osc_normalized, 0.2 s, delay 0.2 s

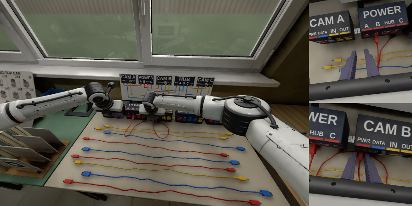R 594 53 50, 39 0 -92, 0 -100 0, 23. L 549 252 105, 39 0 -92, 0 -100 0, 23. Base. Camera 154 7 561, 76 7 -65, 9 -100 0

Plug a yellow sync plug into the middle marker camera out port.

[-0.063, -0.084, 0.135, 0.003, 0.001, -0.107, 0.64, -0.008, 0.040, -0.021, -0.002, 0.000, 0.182, 0.64, 0.000, 0.000, 0.000]
